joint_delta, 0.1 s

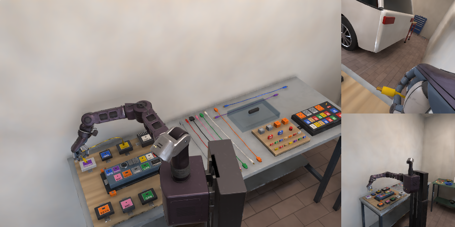R joints 89 74 -94 79 125 -59 -27, 499 -352 169, -16 30 -94, 89 46 0, 0, tips 14 31 89, 16 44 91, 5 38 53, -9 35 47, -18 35 43. Torso joints 687. Base. Camera 94 686 1311, -2 -76 -65, -100 8 -6

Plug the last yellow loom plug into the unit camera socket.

R502507500511498502503501t502511495i501490493m500500501r500500500l500500500 B478505472
